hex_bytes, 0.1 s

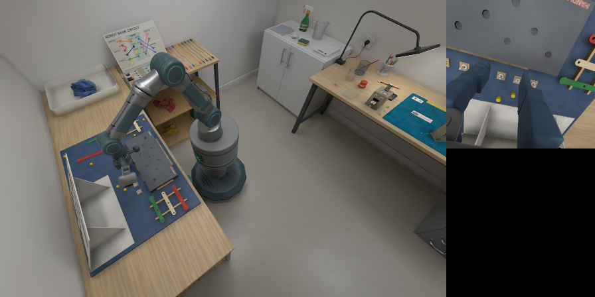R -465 844 426, 2 100 -4, 58 -4 -81, 56. Base. Camera 1778, -2 83 56, 100 2 0

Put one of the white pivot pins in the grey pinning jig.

78B88187B7447F97FFB91800800800
